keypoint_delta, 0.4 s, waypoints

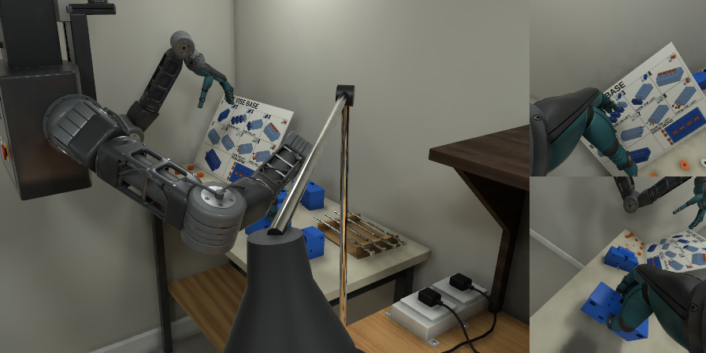R 1 523 1147, 0 100 0, -56 0 83, 35, tips 16 20 124, 21 70 125, 4 70 125, -12 69 122. L -164 325 1611, 0 100 0, -83 0 -56, 96, tips 15 12 123, 21 -106 124, 4 -106 125, -13 -107 122. Base. Camera 595, 0 34 94, 100 0 0

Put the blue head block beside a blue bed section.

R518518478492499512509499489t500521495i500487497m500495498r500497500 L500500501500499499500499499 B499500500
